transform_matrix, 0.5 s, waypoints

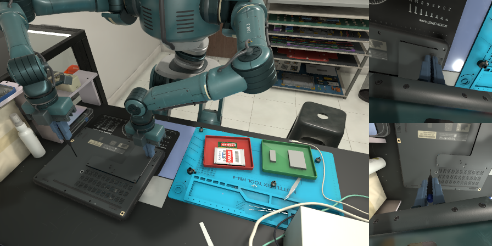R 506 -174 165, -2 1 -100, -25 97 1, 10. L 401 30 48, -2 0 -100, 4 100 0, 4. Base. Camera 824 327 625, -69 -28 -67, -35 94 -3
right matrix: -0.969 -0.248 -0.016 0.506 -0.248 0.969 0.006 -0.174 0.014 0.010 -1.000 0.165; gripper: 0.010
left matrix: -0.999 0.041 -0.021 0.401 0.041 0.999 0.003 0.030 0.021 0.002 -1.000 0.048; gripper: 0.004
base: 0.000 0.000 0.000

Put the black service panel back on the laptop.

right gripper: 0.000
left matrix: -0.999 0.041 -0.021 0.401 0.041 0.999 0.002 0.030 0.021 0.001 -1.000 0.041; gripper: 0.000
